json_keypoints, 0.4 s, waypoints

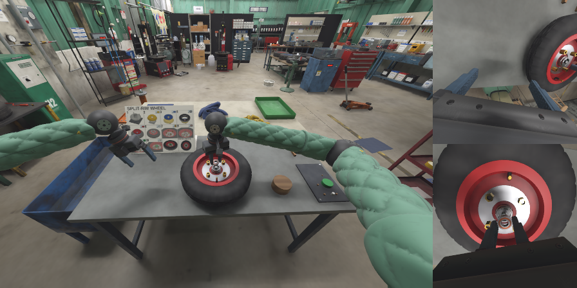R 632 -21 926, 0 0 -100, -34 94 0, 31. L 603 302 968, 0 -34 -94, -6 -94 34, 110. Base. Camera 148 0 1426, 77 -4 -63, -5 -100 0
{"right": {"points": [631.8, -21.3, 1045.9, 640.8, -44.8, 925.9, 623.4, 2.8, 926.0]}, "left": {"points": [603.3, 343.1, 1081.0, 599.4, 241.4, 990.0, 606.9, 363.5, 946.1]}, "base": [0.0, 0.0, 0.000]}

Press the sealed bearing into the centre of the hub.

{"right": {"points": [632.7, -23.7, 1045.5, 640.2, -42.7, 925.5, 626.1, -4.0, 925.5]}, "left": {"points": [603.3, 342.9, 1081.0, 599.4, 241.4, 989.9, 606.9, 363.5, 946.1]}}
